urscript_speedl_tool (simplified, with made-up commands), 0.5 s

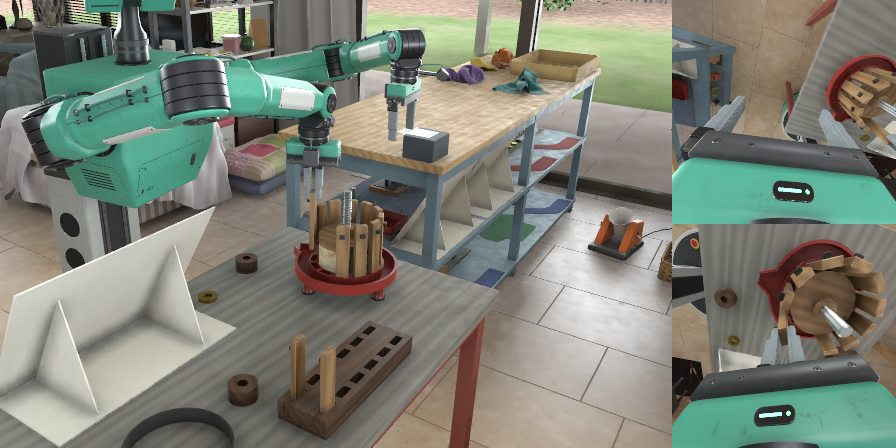R -41 544 1374, -1 100 1, 99 1 -15, 11. L 172 464 1613, 0 100 -1, -44 -1 -90, 110. Base. Camera 768, 1 41 91, 100 -2 0

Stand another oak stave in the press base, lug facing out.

right: speedl(in_tool([0.001, 0.000, 0.021, 0.00, 0.00, 0.00]), a=5)
right: rq_move(255)
left: speedl(in_tool([-0.001, -0.001, 0.000, 0.00, 0.00, 0.00]), a=5)
left: rq_move(0)
set_base([0.000, 0.000, 0.000])
